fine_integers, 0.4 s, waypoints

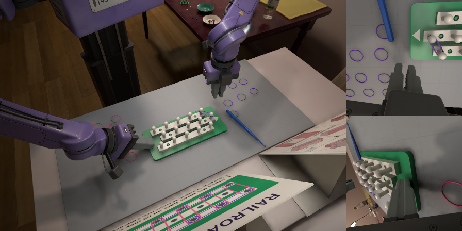R 444 -158 32, 20 76 -62, -15 -61 -78, 0. L 462 110 86, 0 4 -100, -45 -89 -4, 9. Base. Camera 760 -313 612, -48 38 -79, 64 77 -1
44357,-15800,3250,-22309,2802,-1417,0,46227,11041,8560,-30159,7128,87,905,0,0,0

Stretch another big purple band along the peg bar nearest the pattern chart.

44322,-15732,2272,-22454,2832,-1341,25,48716,17190,4924,-31266,1960,-1942,952,3,1,-6
